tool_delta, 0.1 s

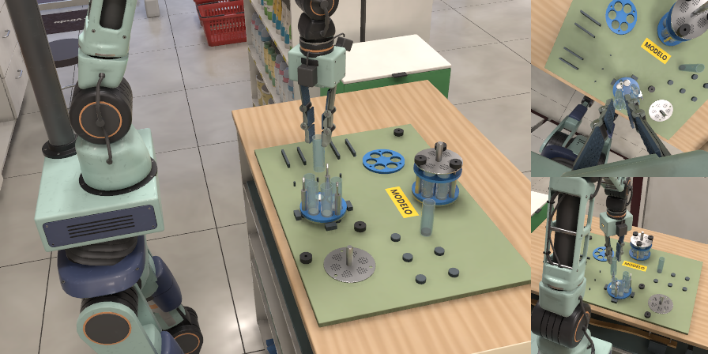R 65 640 1084, 0 100 0, 86 0 -50, 24. Base. Camera 832, -4 56 83, 100 7 0

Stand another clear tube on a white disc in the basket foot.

R500500519501500501490 B500500500
